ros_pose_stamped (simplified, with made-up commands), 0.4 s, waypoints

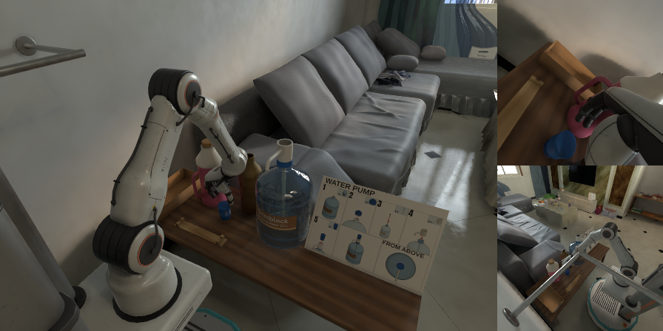R 608 141 599, 19 -6 -98, 26 97 0, 79, tips 22 16 177, 34 117 178, 9 117 178, -14 57 93, -30 55 85. Camera -211 -470 1415, 73 42 -54, 47 -88 -5
pose: {position: {x: 0.6078, y: 0.1407, z: 0.5995}, orientation: {x: 0.129, y: 0.987, z: -0.015, w: 0.100}}
gripper: {position: 0.0790}
thumb: {thumb_x: 0.0217, thumb_y: 0.0162, thumb_z: 0.1766}
index: {index_x: 0.0336, index_y: 0.1166, index_z: 0.1783}
middle: {middle_x: 0.0091, middle_y: 0.1165, middle_z: 0.1781}
ring: {ring_x: -0.0139, ring_y: 0.0572, ring_z: 0.0933}
little: {little_x: -0.0305, little_y: 0.0551, little_z: 0.0849}

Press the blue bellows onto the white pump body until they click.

pose: {position: {x: 0.6080, y: 0.1404, z: 0.5591}, orientation: {x: 0.129, y: 0.986, z: -0.015, w: 0.100}}
gripper: {position: 0.0669}
thumb: {thumb_x: 0.0208, thumb_y: 0.0223, thumb_z: 0.1766}
index: {index_x: 0.0336, index_y: 0.1097, index_z: 0.1783}
middle: {middle_x: 0.0091, middle_y: 0.1093, middle_z: 0.1781}
ring: {ring_x: -0.0139, ring_y: 0.0573, ring_z: 0.0930}
little: {little_x: -0.0301, little_y: 0.0553, little_z: 0.0845}
